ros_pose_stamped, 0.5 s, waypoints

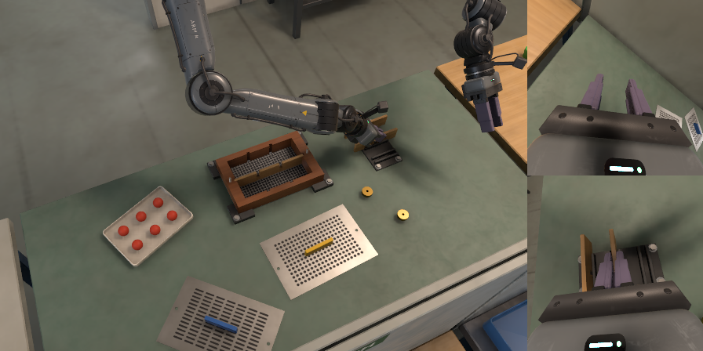R 380 176 45, 0 72 -69, 100 0 1, 8. L 564 349 209, 77 -4 -64, 25 -90 35, 42. Base. Camera 994 -465 1087, -50 22 -84, 41 91 0
right_pose: {position: {x: 0.3804, y: 0.1764, z: 0.0451}, orientation: {x: -0.649, y: -0.653, z: -0.278, w: 0.274}}
right_gripper: {position: 0.0078}
left_pose: {position: {x: 0.5642, y: 0.3490, z: 0.2086}, orientation: {x: 0.885, y: 0.192, z: 0.409, w: 0.109}}
left_gripper: {position: 0.0418}
base: {forward: 0.0000, left: 0.0000, turn_left: 0.000}

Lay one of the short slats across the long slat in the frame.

right_pose: {position: {x: 0.3803, y: 0.1758, z: 0.0766}, orientation: {x: -0.650, y: -0.651, z: -0.279, w: 0.274}}
right_gripper: {position: 0.0000}
left_pose: {position: {x: 0.5641, y: 0.3491, z: 0.2086}, orientation: {x: 0.885, y: 0.192, z: 0.409, w: 0.109}}
